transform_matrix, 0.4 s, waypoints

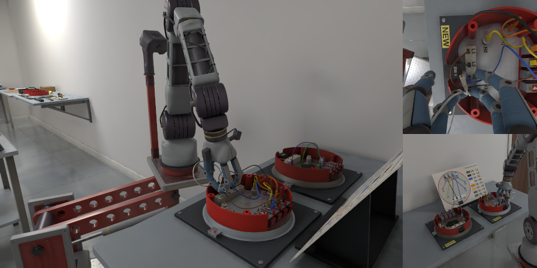R 323 -420 71, 19 8 -98, 38 -93 0, 73, tips 18 -72 147, 18 17 147, -18 7 146, -18 -8 144. Base. Camera 23 -1037 414, 34 90 -27, 93 -36 -2
matrix: 0.905 0.379 0.192 0.323 0.370 -0.925 0.082 -0.420 0.209 -0.003 -0.978 0.071; gripper: 0.073; thumb: 0.018 -0.072 0.147; index: 0.018 0.017 0.147; middle: -0.018 0.007 0.146; ring: -0.018 -0.008 0.144
base: 0.000 0.000 0.000

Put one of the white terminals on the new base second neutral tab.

matrix: 0.917 0.326 0.230 0.321 0.339 -0.941 -0.020 -0.422 0.210 0.096 -0.973 0.071; thumb: 0.018 -0.073 0.147; middle: -0.018 -0.044 0.095; ring: -0.018 0.041 0.099
